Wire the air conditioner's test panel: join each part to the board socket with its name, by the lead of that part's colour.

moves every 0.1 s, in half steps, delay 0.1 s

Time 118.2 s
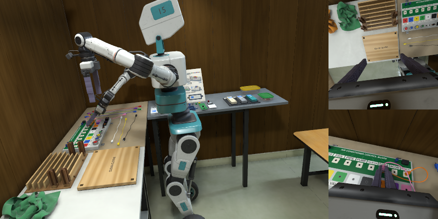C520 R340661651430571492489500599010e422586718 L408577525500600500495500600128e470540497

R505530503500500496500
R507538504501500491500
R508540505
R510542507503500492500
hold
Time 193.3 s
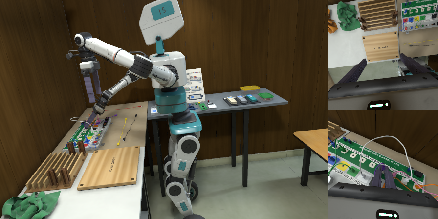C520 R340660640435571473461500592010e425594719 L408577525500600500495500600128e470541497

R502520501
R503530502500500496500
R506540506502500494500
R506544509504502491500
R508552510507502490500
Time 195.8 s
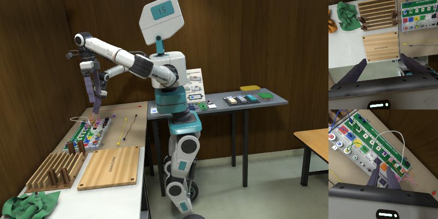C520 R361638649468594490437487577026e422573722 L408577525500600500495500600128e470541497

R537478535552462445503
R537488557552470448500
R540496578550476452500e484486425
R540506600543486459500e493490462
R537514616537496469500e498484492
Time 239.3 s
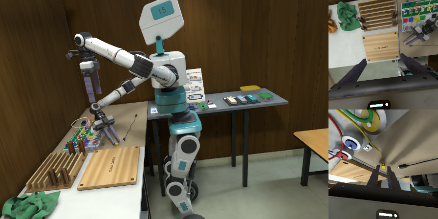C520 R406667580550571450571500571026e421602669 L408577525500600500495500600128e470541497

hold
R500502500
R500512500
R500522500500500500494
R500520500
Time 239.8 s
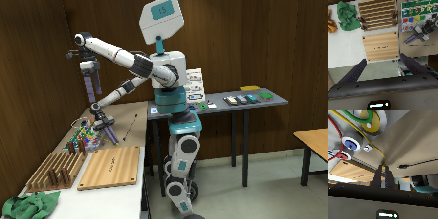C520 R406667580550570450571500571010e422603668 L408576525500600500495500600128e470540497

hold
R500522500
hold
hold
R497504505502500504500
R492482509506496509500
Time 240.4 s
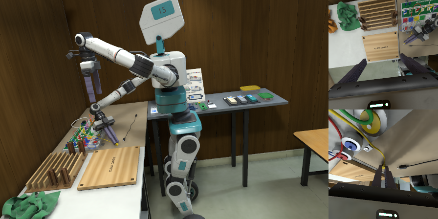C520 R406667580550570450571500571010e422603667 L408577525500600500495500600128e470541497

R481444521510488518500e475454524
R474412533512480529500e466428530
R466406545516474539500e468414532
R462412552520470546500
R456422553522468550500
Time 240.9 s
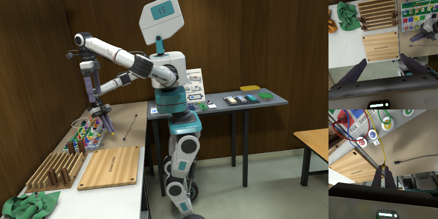C520 R398647590533589468554510584010e414584676 L408577525500600500495500600128e470541497

R450434548523466553500
R438452541523468557500
R431470534520470561500
R423486527517472563500
R416498520515472565500e500464507
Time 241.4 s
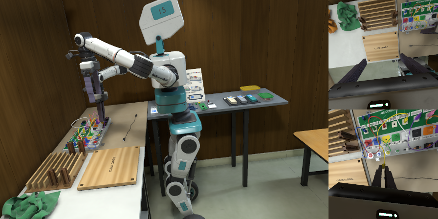C520 R383636600491599489524513596010e412569678 L408577525500600500495500600128e470541497

R412514515515474565500e501478503
R414530511515476562500e501498503
R425554509514478556500e499524497
R438572508512480548500e499538490
R462578504507486533500e502544489
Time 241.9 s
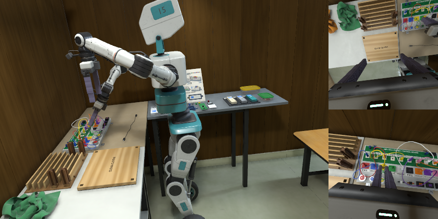C520 R360646604437578494493503600010e412569678 L408577525500600500495500600128e470541497

R483570501503492518500
R496546500502496508500
R499524502
R500510500
R500504500500500500500
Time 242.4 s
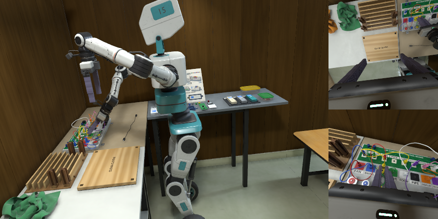C520 R357657604431572492489500599010e413576676 L408577525500600500495500600128e470541497

hold
hold
R506508499
R508514498
R507516497
R501516498
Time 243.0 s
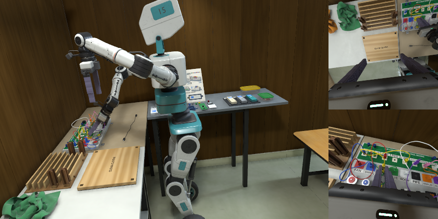C520 R358659604431572492489500599010e413577676 L408577525500600500495500600128e470541497

R500516500
R502518501499500497500
R503524502500500496500
R505530503502500494500
R507536504501500491500e502508494
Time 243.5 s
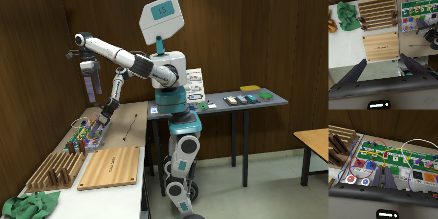C520 R358661603430571492489500599010e413580675 L408577525500600500495500600128e470541497

R507542504502500489500
R507534504
hold
hold
R505518503502500494500
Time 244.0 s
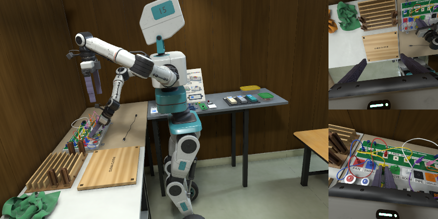C520 R358662603430571492489500599010e414580674 L408577525500600500495500600128e470541497

R502506501501500498516
R500502500500500500500
hold
hold
hold
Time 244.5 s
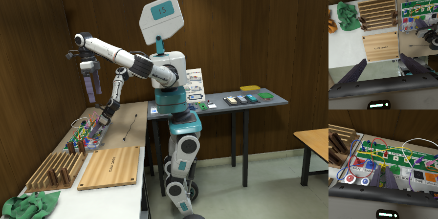C520 R358662603429570492489500599026e413580675 L408577525500600500495500600128e470541497

hold
R502498501
R512486503499502497500
R526466505
R547440504496506495500e495462516
R567422503489512491500e495450516
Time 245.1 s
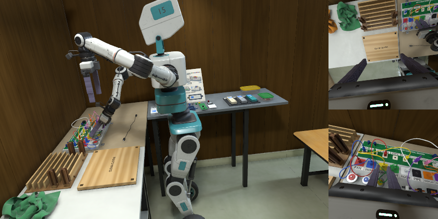C520 R363657604431572493490500599026e413575677 L407577525500600500495500600128e470540497

R579416503484522485500
R583420504478532479500
R578436500470544469500
R572458496463552462500e500500514
R564480493458556458500e499516523
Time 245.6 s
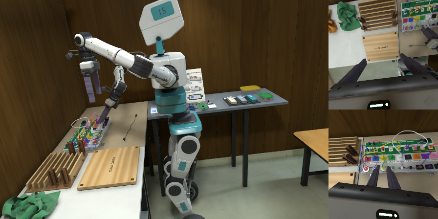C520 R383637604445583494521521596026e412568682 L408577525500600500495500600128e470541497

R559496493457556456500e500530533
R556508494455552455500
R553512491454548454500
R552520493450544451500
R551528495450542451500
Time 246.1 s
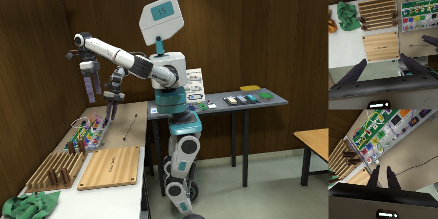C520 R398637603473594479569534564026e413578692 L408577525500600500495500600128e470541497

R549536494450540451500
R549542491450538451500
R545556489453536455500e563584572
R539568484459534460500
R528570482471526472500
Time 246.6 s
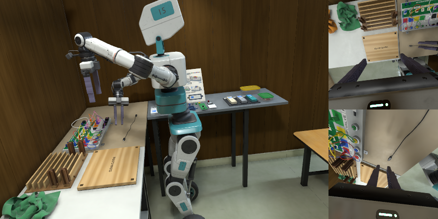C520 R412650600501579439598511516026e428605716 L408576525500600500495500600128e470540497

R515564484482516484500
R508542488491508492500
R502522494
R499508497498500499500
hold
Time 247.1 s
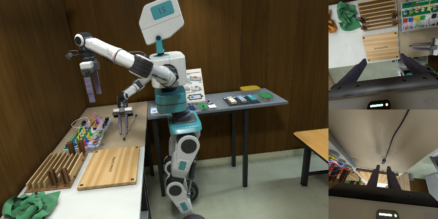C520 R415661597502571429600500504026e434612717 L408577525500600500495500600128e470540497

hold
hold
R500482500
R499460502500498500500
R497434508500494500500
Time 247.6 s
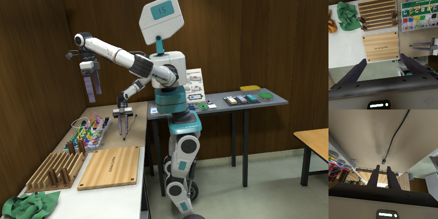C520 R415659597503570429600500504026e433611717 L408577525500600500495500600128e470540497

R497422512502490501500e475458510
R498452503502488501500e478470500
R501492491500490500500e489492488
R502512489
R502514494500498500500
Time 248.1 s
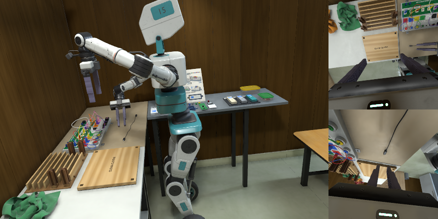C520 R415648597508571430599500512026e429606717 L408577525500600500495500600128e470540497

hold
R499502497
hold
hold
hold
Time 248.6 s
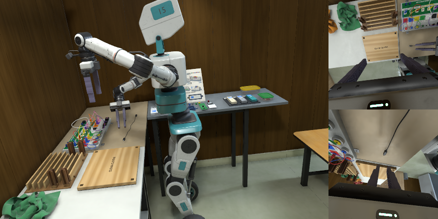C520 R415649597509571430599500513026e429606716 L408577525500600500495500600128e470541497

R501500513500504500500
R503504525500506500500
R502522527498508499500
R501542520498508499500
R503552507500506500500
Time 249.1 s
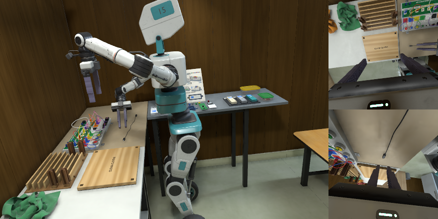C520 R415653601506570429600500508026e432607720 L408577525500600500495500600128e470541497

R502548494
R501532491
R499518494
hold
hold
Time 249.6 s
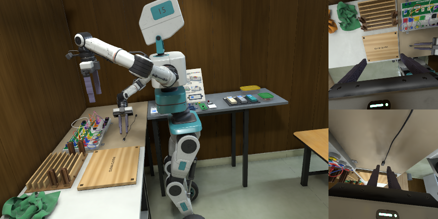C520 R415662600504571429600500506026e435612720 L408577525500600500495500600128e470541497

hold
R499504494
R499508487
R499518483501500498500
R500526481
R499532487
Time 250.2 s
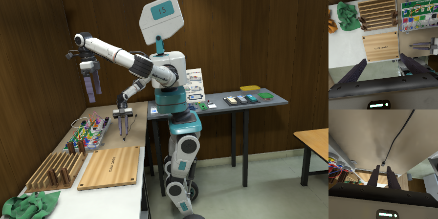C520 R415665598505571430600499506026e435614716 L408577525500600500495500600128e470541497

R500530496500500500480e503508495
R500520500e502502501
hold
hold
hold
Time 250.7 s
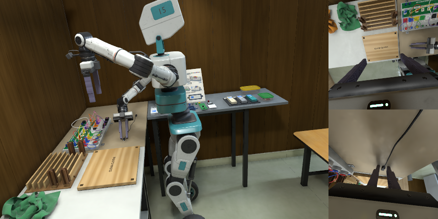C520 R415669596504571429600500506016e435615715 L408577525500600500495500600128e470541497

hold
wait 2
R501490503503498502500
R495468504508492505500
R478436512517482514500
R463418521526470522500
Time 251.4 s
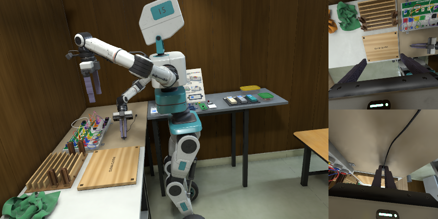C520 R414666597504573431600502508010e433613715 L408577525500600500495500600128e470541497

R448416529535462527500
R438420536541456529500e435398449
R432428539544454531500e444396443
R427436539545454534500
R421448535543454537500
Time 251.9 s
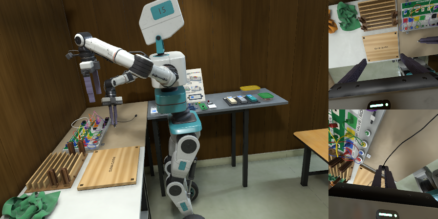C520 R400645605503592460587517546010e418589704 L408577525500600500495500600128e470540497

R414458530539454539500
R409472527537452543500
R403482521535452546500
R399494513531454548500e496466476
R396506509526454548500e497478486
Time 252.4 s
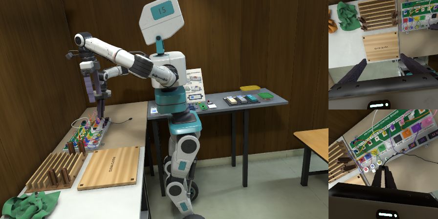C520 R376634613477597492550519585010e413573691 L408577525500600500495500600128e470541497

R396520507523454548500
R398534503522454547500
R409556501522458543500
R425570499518464538500
R452576500513474528500e503540492
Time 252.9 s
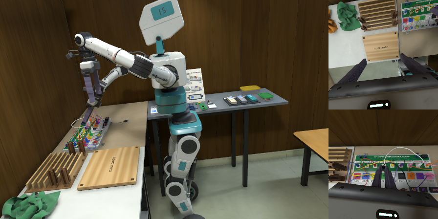C520 R349641615440580496504508600010e412573688 L408577525500600500495500600128e470541497

R477570499508482517500
R492548497
R500528500501498503500
R502512501500500500500
hold
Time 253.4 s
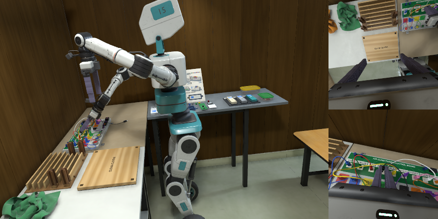C520 R342656615430571492489500599010e413582686 L408577525500600500495500600128e470541497

hold
hold
hold
R500506500
R498512499
R501516498500498500500
